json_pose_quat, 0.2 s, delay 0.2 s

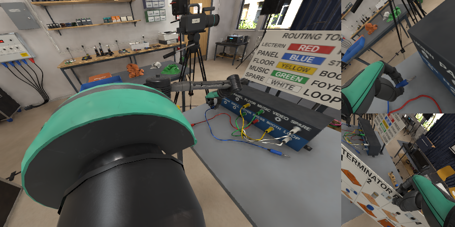R 582 -330 372, -6 0 -100, 71 70 -4, 0, tips 16 40 125, 22 52 126, 5 51 123, -12 49 122, -27 49 108. L 490 530 47, 4 1 -100, 12 -99 0, 9, tips 15 -34 124, 23 -58 125, 7 -59 125, -10 -43 55, -22 -42 51. Base. Head 69 37. Camera 73 81 479, 23 74 -63, 93 -36 -9
{"right": {"position": [0.582, -0.330, 0.372], "rotation": [0.029, -0.386, -0.922, 0.012], "gripper": 0.000, "thumb": [0.016, 0.040, 0.125], "index": [0.022, 0.052, 0.126], "middle": [0.005, 0.051, 0.123], "ring": [-0.012, 0.049, 0.122], "little": [-0.027, 0.049, 0.108]}, "left": {"position": [0.490, 0.530, 0.047], "rotation": [0.003, -0.998, -0.058, -0.019], "gripper": 0.009, "thumb": [0.015, -0.034, 0.124], "index": [0.023, -0.058, 0.125], "middle": [0.007, -0.059, 0.125], "ring": [-0.010, -0.043, 0.055], "little": [-0.022, -0.042, 0.051]}, "base": [0.000, 0.000, 0.000], "head": [1.204, 0.652]}

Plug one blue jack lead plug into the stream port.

{"right": {"position": [0.582, -0.330, 0.373], "thumb": [0.018, 0.073, 0.109], "index": [0.018, 0.029, 0.114], "middle": [0.005, 0.045, 0.120], "ring": [-0.011, 0.042, 0.118]}, "left": {"position": [0.519, 0.532, 0.047], "rotation": [0.002, -0.997, -0.076, -0.020], "gripper": 0.000, "thumb": [0.016, -0.054, 0.117], "index": [0.022, -0.049, 0.122], "middle": [0.006, -0.049, 0.120], "ring": [-0.010, -0.044, 0.055], "little": [-0.021, -0.041, 0.051]}, "head": [1.203, 0.651]}
